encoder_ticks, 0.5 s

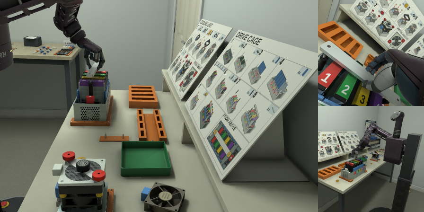R joints 116 -6 -110 114 71 -81 126, 399 130 191, 5 0 -100, 100 -4 5, 19, tips 13 21 104, 20 53 106, 5 53 105, -8 36 47, -19 35 43. Torso joints 650. Base. Camera 531 -954 458, 12 92 -37, 99 -10 6
3366,1982,798,3343,2851,1131,3479,19,13,21,104,20,53,106,5,53,105,-8,36,47,-19,35,43,650,0,0,2048

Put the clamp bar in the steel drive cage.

3357,1978,786,3353,2831,1136,3479,4,14,37,100,18,43,103,5,48,103,-8,35,48,-18,35,43,650,0,0,2048
